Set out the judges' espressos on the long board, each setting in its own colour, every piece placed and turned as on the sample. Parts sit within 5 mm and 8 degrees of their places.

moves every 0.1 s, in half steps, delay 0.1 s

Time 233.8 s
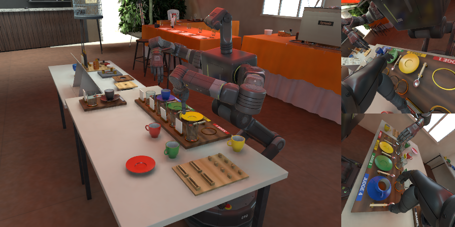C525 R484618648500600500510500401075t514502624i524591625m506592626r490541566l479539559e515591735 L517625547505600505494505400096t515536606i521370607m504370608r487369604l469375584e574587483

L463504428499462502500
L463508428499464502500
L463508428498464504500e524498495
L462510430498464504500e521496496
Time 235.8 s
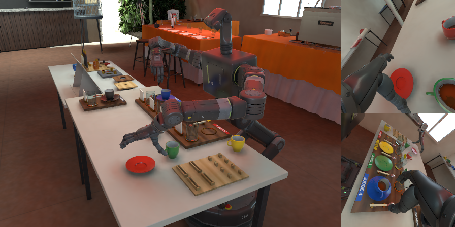C525 R484617647500600500510500401075t514502624i524591625m506592626r490541566l479539559e515591735 L476642474495600500595505469096t515536606i521370607m504370608r487369604l469375584e576592482

R502498501 L493518484
L500510496
hold
hold
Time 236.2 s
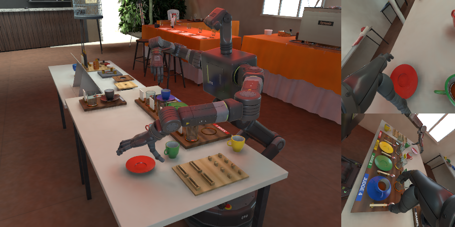C525 R484617648500600500511500401075t514502624i524591625m506592626r490541566l479539559e515591735 L474646470495600500595505470096t515536606i521370607m504370608r487369604l469375584e573594483

hold
hold
L501498503
hold
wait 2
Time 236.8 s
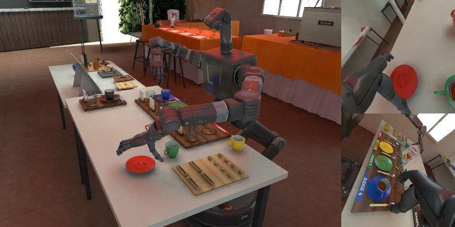C525 R484617648500600500510500401075t514502624i524591625m506592626r490541566l479539559e515591735 L474646471495600500595505470096t515536606i521370607m504370608r487369604l469375584e572594483

L502508501t500497503i500503503m500503503r500502503l501503503
L502518501t500496505i500505504m500505504r500505504l502505505
L504522502i500505504m500505504r500505504l502505506
L502520501t500497503i500505504m500505504r500506505l501506506
L502516501t500497502i500504503m500504504l500505505
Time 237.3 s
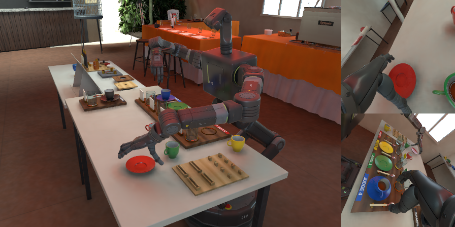C525 R484617648500600500510500401075t514502624i524591625m506592626r490541566l479539559e515591735 L474649471495600500595505470096t515533610i521375610m504374612r487374608l471381591e572595483

L502512501t500497502i500504503m500504504r500505504l500505504
Lt500497502i500504503m500505504r500506504l500505504
L502500501t500497502i500503503m500506504r500505504l500505504
Lt500497502i500503503m500506504r500505503l500505504
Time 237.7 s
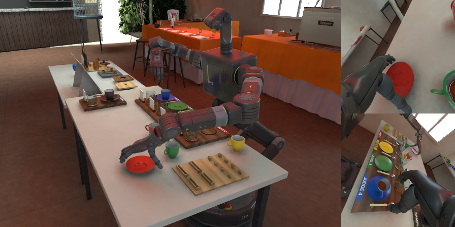C525 R484617648500600500511500401075t514502624i524591625m506592626r490541566l479539559e515591735 L474652471495600500595505470096t515529613i521380614m504379617r487380613l472388596e572597483

Lt500496502i500504503m500505503r500505503l500505503
Lt500496503i500505504m500505503r500505503l500505503
Lt500495503i500506504m500505503r500504503l500505503
Lt500495503i500506504m500505503r500504503l500503502
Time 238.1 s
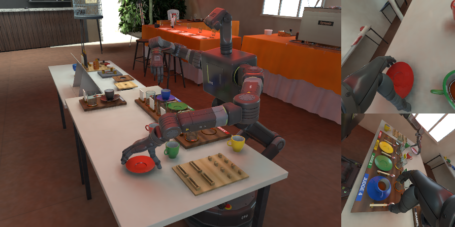C525 R484617648500600500510500401075t514502624i524591625m506592626r490541566l479539559e515591735 L474652471495600500595505470096t515525616i521383618m504385620r487385617l472394601e572597483

Lt500495503i500508504m500505503r500505503
Lt500496502i500508503m500505502r500506502
Lt500496502i500503501m500505501r500506501
L503500499t501498501m500501500r500505501
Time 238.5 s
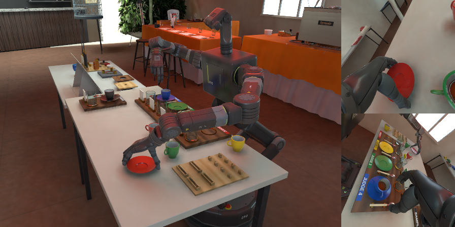C525 R484617648500600500510500401075t514502624i524591625m506592626r490541566l479539559e515591735 L474652471495600500595505470096t515520619i521390622m504392624r488392621l472397603e572597483

Lt500493502i500504502m500501500l500501501
Lt499488503i500508503m500503501
Lt499485504i500511504m500505501
Li499512504m500506501r501503501
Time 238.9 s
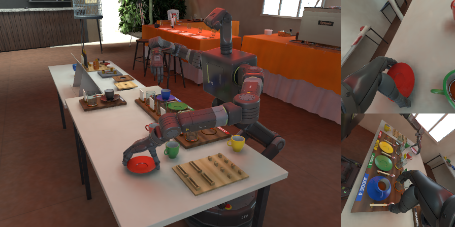C525 R484617648500600500510500401075t514502624i524591625m506592626r490541566l479539559e515591735 L474652471495600500595505470096t516517620i521389622m504392624r487394621l472398603e572597483

Lt498488503r501504501
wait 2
L500490500
L501478503
L506458507499504502500
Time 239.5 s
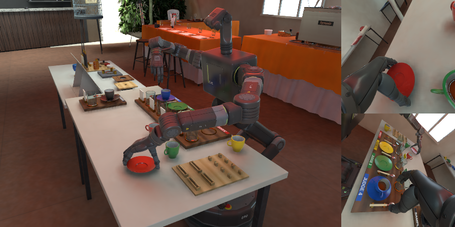C525 R484617648500600500510500401075t514502624i524591625m506592626r490541566l479539559e515591735 L474651471495600500595505470096t515516621i521390622m504391624r487394621l472398604e572597483

L513440510499510502500
L528430520500522500500t497489502m501507501
L540426534501532498500e520470493
L554432548501544498500e529472493
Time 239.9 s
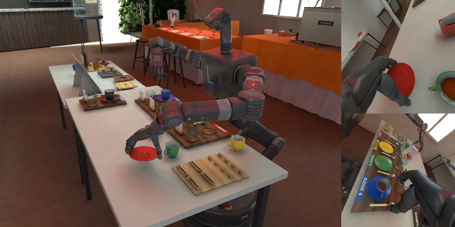C525 R484617648500600500510500401075t514502624i524591625m506592626r490541566l479539559e515591735 L477641473494600500592505462096t515516621i521389622m504391624r487394621l472398604e575593482

L565438557501550498500e532480491
L572450562501552498500e538490492
L577456566503554499500e534490492
L578464569503554499500t496491502i499513504e537494494
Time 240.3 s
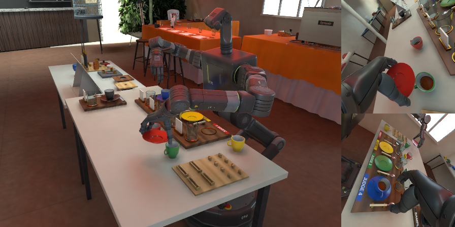C525 R484618648500600500510500401075t514502624i524591625m506592626r490541566l479539559e515591735 L491628486496600502571504430096t515516621i521389622m504391624r487394621l472398604e582588480

L579470570501554498500e530496495
L579476570501554498500e528496496
L581478572501554498500e529496497
L582484573502552496500e525498497
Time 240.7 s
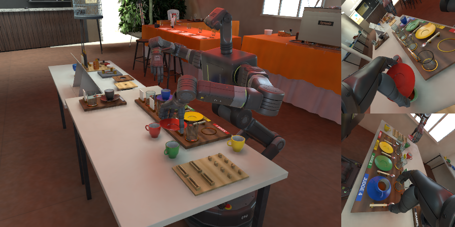C525 R484617648500600500510500401075t514502624i524591625m506592626r490541566l479539559e515591735 L508622501497600503539504408096t513517621i521391623m504392624r487394621l472398604e590587479

L581486570502552496500t499489502i499511503m500506501r501504501e518498499
L581490572502554496500
L581494572501554498500
L581500572501554498500
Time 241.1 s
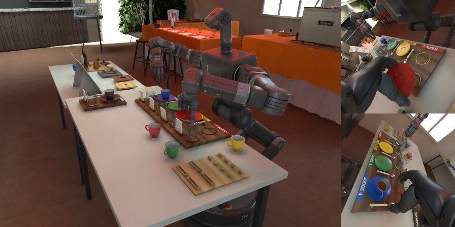C525 R484617648500600500510500401075t514502624i524591625m506592626r490541566l479539559e515591735 L525619516500600503501503400096t514516621i521390622m504391624r488394621l472398604e595587479

L581508572502552496500
L578522569502552496500e504500500
L573538565499550497500e498508499
L558558552501542498500t497492502i500513504m500508501r501505501e494520500
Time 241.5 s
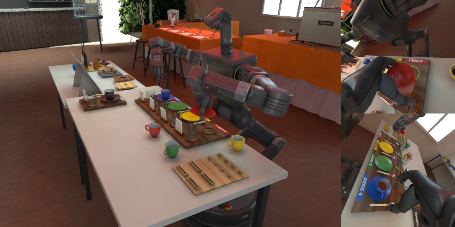C525 R484617648500600500510500401075t514502624i524591625m506592626r490541566l479539559e515591735 L541623531502600502463503407096t515515621i521390622m504391624r488394621l472398604e597588479

L540572538501530498500e494526500
L522574520501516498500e497524501
L508566506e502522501
L504550502i499510503m500506501e502518501
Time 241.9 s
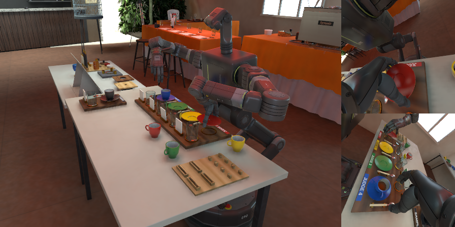C525 R484617648500600500510500401075t514502624i524591625m506592626r490541566l479539559e515591735 L549637537504600501447503415096t514517621i521391623m504392625r488394621l472398604e596592479

L502530501502500501500e502510501
hold
L500502500
hold
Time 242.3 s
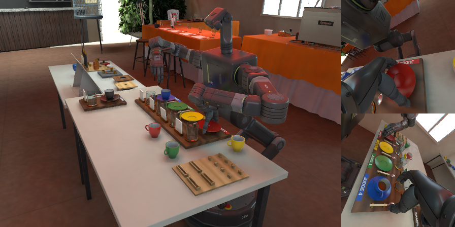C525 R484617648500600500510500401075t514502624i524591625m506592626r490541566l479539559e515591735 L549643538504600502447504415096t514517621i521391623m504392625r488394621l472398604e596595479

hold
hold
Lt499490502i500511503r501505501
hold
L501498498
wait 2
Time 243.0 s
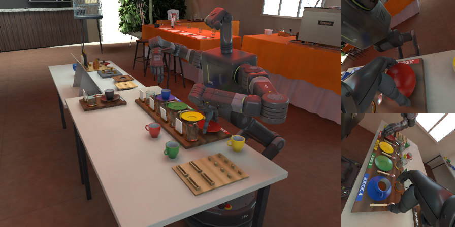C525 R484617648500600500510500401075t514502624i524591625m506592626r490541566l479539559e515591735 L549643538504600502447504415096t515516621i521391622m504391625r488394621l472398604e596595479

hold
L500500500498500495500
L500502500495500487500
L500506500493500484500
L503508499
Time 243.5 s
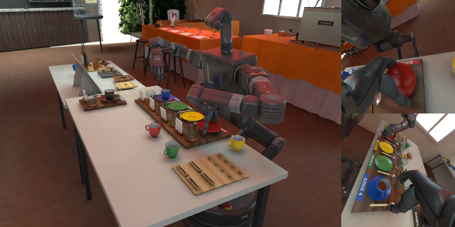C525 R484617648500600500510500401075t514502624i524591625m506592626r490541566l479539559e515591735 L549644537508600500447505415096t516516621i521391622m504391625r488394621l472398604e594595479

L503508499
L503508499
L500508500
L500506500
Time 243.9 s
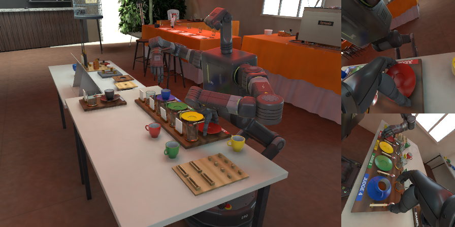C525 R484617648500600500510500401075t514502624i524591625m506592626r490541566l479539559e515591735 L549646537512599499447505415096t516516621i521391622m504391625r488394621l472398604e592596479

L500502500
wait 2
Lt498495501i500506502m500504501r500503501
Lt499500500i499500500m500500501r500500501
Lt500501499i500499499m500499499r500499500l500499500
L501496498t500502499i500498499m500499499r500499500l500498499
L503488499t500502499i500498499m500498498r500498499
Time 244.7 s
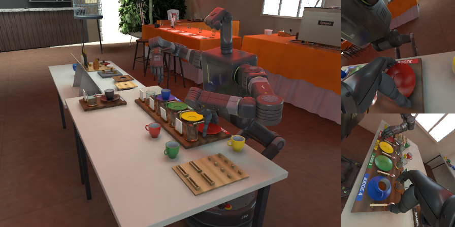C525 R484617648500600500510500401075t514502624i524591625m506592626r490541566l479539559e515591735 L549647537512599499447505415096t516518620i521389621m504390624r488393621l472398604e592596479

L503478499500498500500t500502498i500497498m500497498r500497499l500497498
L509466489499492502500t500506496i500493495m500490493r500488493l500490493
L519460475499482502500t501506496m500492494r500488493l501491493
L531464461500466504500t499504497r500492494
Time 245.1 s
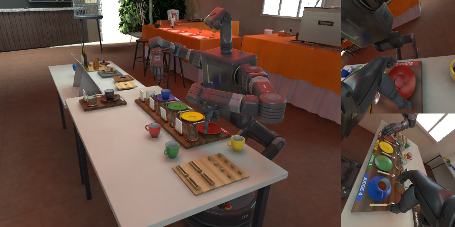C525 R484617648500600500510500401075t514502624i524591625m506592626r490541566l479539559e515591735 L550641536511599499451505413096t516523617i521384618m504383619r488385617l472393600e594595479

L540470450500454506500t499501499l500496496
L548474442500446506500
L549478438500442506500
L550480436498440506500
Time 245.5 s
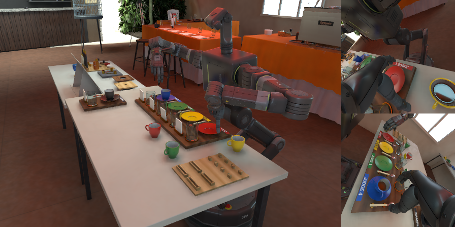C525 R484617648500600500511500401075t514502624i524591625m506592626r490541566l479539559e515591735 L557636527507600502478503403096t515525615i521381616m504380617r488380613l473390598e617592481

L547482437496440505500l499496497
L547486439496444505500e608500558
L543492442496448505500l499496497e592504560
L538502451497458503500l499497497
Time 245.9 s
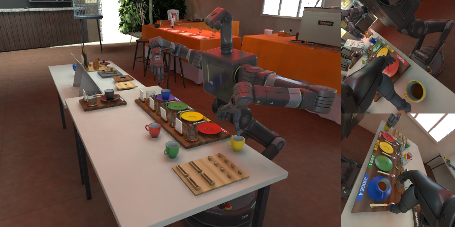C525 R485617648500600500510500401075t514502624i524591625m506592626r490541566l479539559e515591735 L568632513502600502521501402096t515525615i521381616m504380617r488380613l472387596e644590492

L530508458497470501500
L517514475497484501500
L506518490
L499514497
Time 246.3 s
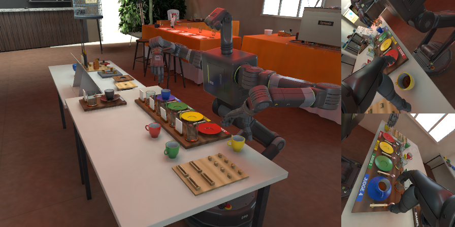C525 R485617648500600500510500401075t514502624i524591625m506592626r490541566l479539559e515591735 L574634505500600500544500410096t515525615i521381616m504380617r488380613l472387596e655590500

L498504499
hold
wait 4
L496500498
hold
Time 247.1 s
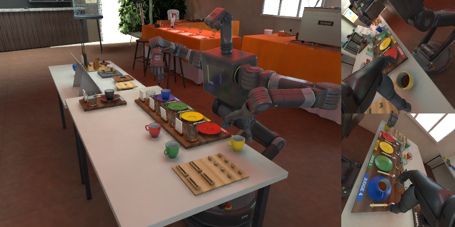C525 R485617648500600500510500401075t514502624i524591625m506592626r490541566l479539559e515591735 L575635505500600500543500410096t515525615i521381616m504380617r488380613l472387596e655590501

hold
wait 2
Lt500498502i501504503m500502502r500509504
Lt503494505i502508506m501506505r499537504l501519509
Lt502490507i502510507m502510507r501573479l504556505
